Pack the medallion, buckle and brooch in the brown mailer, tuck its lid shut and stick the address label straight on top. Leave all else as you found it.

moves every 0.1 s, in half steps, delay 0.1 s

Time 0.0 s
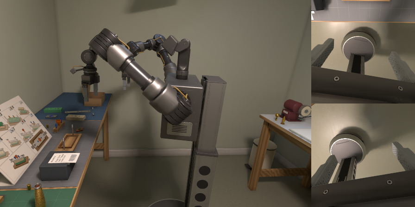C517 R451578594500600500510500599110e504496626 L417572499500600500510500600110e451500446

hold
R500496500 L500498500
R500490500e500490500 L500490500e500490500
R500480500e500480500 L500480500e500480500
R500468500e500468500 L500468500e500468500
R502458498e500460500 L500458498e500460500
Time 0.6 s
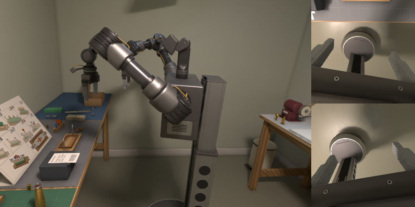C517 R451576594500600500510500599110e504494626 L417570499500600500510500600110e451499446

R500448498e502452498 L500448498e502452500
R500444498e503448496 L502444500e504448503
R500444500e503448496 L502444500e504448503
R502450500e502452500 L502450500e502452502
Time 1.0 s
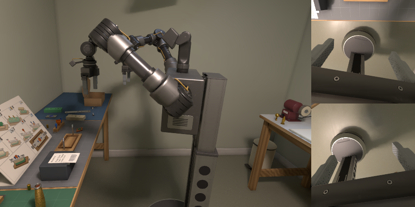C517 R451567594500600500510500599110e504486626 L417561499500600500510500600110e452490447

R500454500e500454500 L500452500e500452500
R500454500e500454500 L500452500e500452500
R500454500e498454500 L500454500e500454500
R500452500e500454500 L500454500e500454500
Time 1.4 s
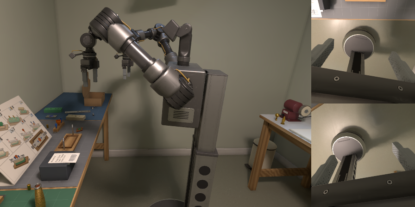C517 R451558594500600500510500599110e505476626 L417551499500600500510500600110e452481447

R500454500e500454500 L500456498e498454500
R500452500e500452500 L500452500e500452500
R500454500e500452500 L500454500e498452500
R500452500e500452500 L500452500e500452500
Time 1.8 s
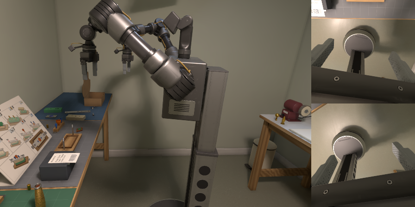C517 R451549594500600500510500599110e505468626 L417543499500600500510500600110e452472447

R500454500e500454500 L500454498e498454500
R502454498e500454500 L500452498e500454500
R500452498e500452500 L500452500e500452500
R500452500e500452500 L500452500e500450500
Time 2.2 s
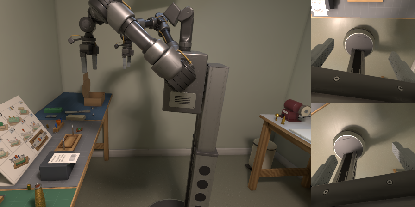C517 R451540594500600500510500599110e505459626 L417534499500600500510500600110e452463447

R500454500e500454502 L500454500e500452500
R502454500e500454500 L500452500e500454500
R500454500e500454500 L500452500e500454500
R500452500e500452500 L500452500e500454500
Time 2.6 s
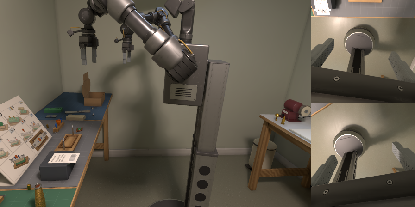C517 R451531594500600500510500599110e505450626 L417525499500600500510500600110e452454447

R500452500e500452500 L500454498e500452500
R500454498e500452500 L500456500e498454500
R500458500e498456502 L502460500e496456497
R500468500e495462503 L502468500e494462497
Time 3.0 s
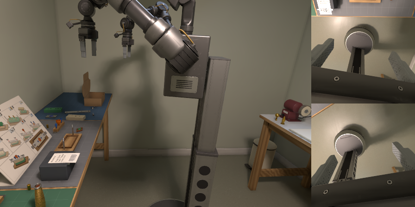C517 R451522594500600500510500599110e505441626 L417516499500600500510501600110e452445447

R500480500e497476504 L500480498e497474495
Le498490498
hold
L500498500
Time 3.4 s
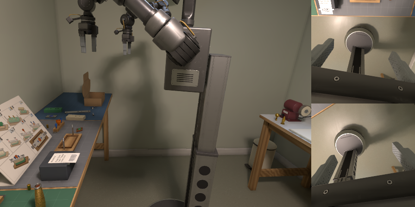C517 R451518594500600500510500599110e504435626 L417511499500600500510500599110e451440446

hold
hold
R502502502498500502495 L501500496502502500500
R501520518491502506500 L499514475509506498500e495500452
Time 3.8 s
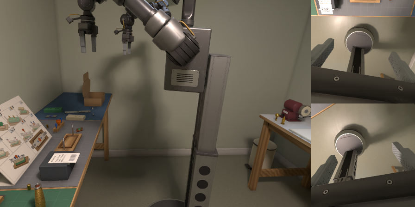C517 R451518594500600500510500599110e504435626 L417511499500600500510500600110e451440446

R499542536479504514487 L497530449517512495500e486510404
R499570551467504524500 L495548420527520497500e477532351
R498588553459504533493 L493560405535524500500e478558317
R496600544456504539500 L491570397539522507500e489578300
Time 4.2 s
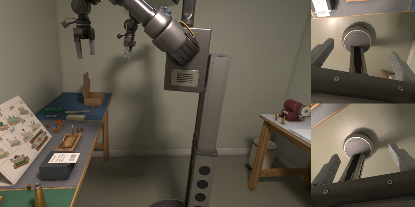C517 R451527601489598485511516598091e511446638 L416518488502599512519488597110e449442431

R493598527459506543492 L489574398540518514500e508588308
R488596510463506546500 L487574398536512523500e528592318
R485592495466508549492 L487576396533504531500e546598330
R477586483470508551500 L487572394526498535500e564592343
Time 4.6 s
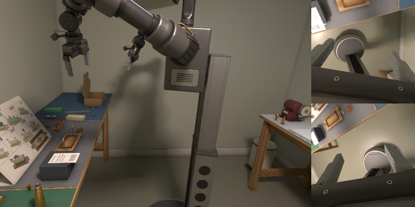C517 R449546606463584461505544589075e529480657 L413532469494593536532468589110e449458395

R474580475474512552491 L489572394521492539500e575590363
R473566472481514547500 L492558403512490535500
R473554472486516540500 L496550414506488532500
R475544473491514535500 L498538426501488527500
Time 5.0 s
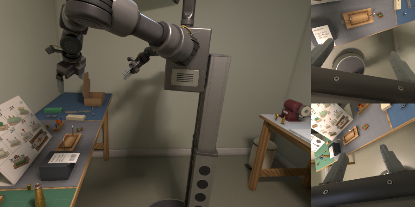C517 R444560601436561453496558581065e544506659 L412545450471584546537465586110e462475368

R485530485496512524500e487490502 L499528451501492518500
R493514497e498510498 L498512477
R498502502499502504500e517536495
Re520544494
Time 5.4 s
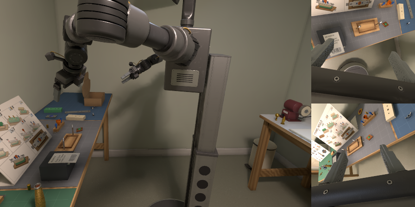C517 R441565598426550456493559580065e544507659 L411549441461580545536468588110e471483359

R502500502500500500491e522554490
R490518490500508510500e529610475 L502512470496494511500
R472542466501520527485e537686442 L504532423491486527500
R462568440504532535500 L516546385482478539500
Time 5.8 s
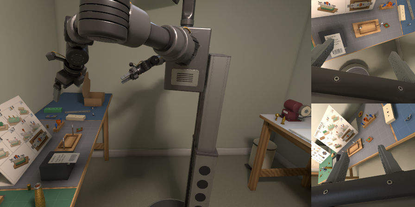C517 R440568598422547458493559580051e548519657 L411550439457579543536472589110e472483358

R460576423511540530500e522744360 L524544372477476545500
R466580412517540517500e504714338 L527536387475478538500
R473578405520534500500e491682321 L524526415476482528500
R483578397521522488500e484652314 L514516450483488517500
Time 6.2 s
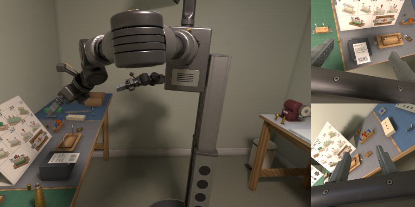C517 R433581583408534481502553585050e552562634 L416558417432569524527493596110e491495347

R487570394520512479500e480622315 L504508478
R496552404518502479500e478582345
R499534420512498480500e479550382 L500498500
R503520450507496487500e487526430
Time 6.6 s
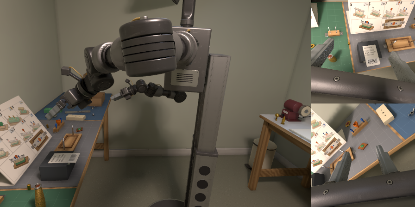C517 R430593564412547492514541590050e548586601 L417560412428567518524500597110e496498345

R502510476e494510468
Re498504491
hold
hold
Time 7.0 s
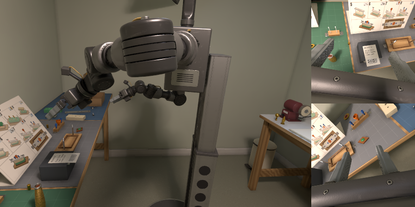C517 R431595559414551492514539591050e547590592 L417560412428567518524500597110e496497345

hold
hold
B500500498
B500500494
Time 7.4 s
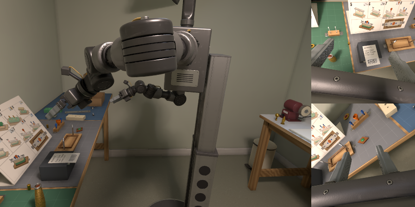C517 R431595559414551492514539591050e547590592 L417560412428567518524500597110e496498345

B500500487
B500500479
L500500502 B500500472
R502500502 B500500466
